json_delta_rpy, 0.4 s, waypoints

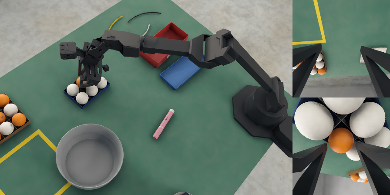R 522 -21 835, 14 38 -91, -84 53 9, 48. L 395 439 965, 4 0 -100, 4 100 0, 66. Camera 50 303 1764, 27 -43 -86, -65 -74 16

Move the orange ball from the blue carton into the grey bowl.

{"right": {"position": {"x": -0.5, "y": -0.4, "z": -0.1}, "rotation": {"roll": 0.0, "pitch": 0.9, "yaw": 0.1}, "grip": 0.64}, "left": {"position": {"x": -0.3, "y": 0.0, "z": -0.4}}}
